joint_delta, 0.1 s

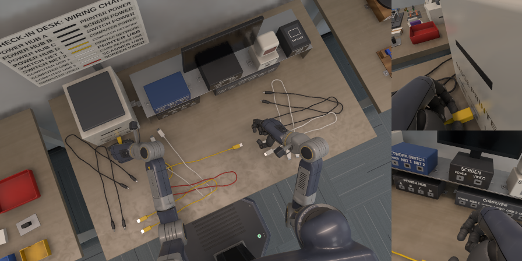R joints 96 13 -63 125 48 -96 5, 381 -247 896, 4 47 -88, 100 -9 0, 14, tips 17 26 107, 17 67 108, 6 44 74, -10 40 67, -21 39 60. L joints -18 28 8 71 -47 -80 107, 598 230 775, 46 1 -89, -5 -100 -4, 3, tips 17 -34 107, 18 -60 109, 6 -45 63, -10 -43 56, -22 -41 51. Torso joints 538. Base. Camera 302 36 1996, 17 -8 -98, -42 -91 0

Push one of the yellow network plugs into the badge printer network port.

R499501500499500501501501t500500500i500500500m500500500r500500500l500500500 L501512499485499508502497t505474481i506527480m500500500r500500500l500500500 B500500500
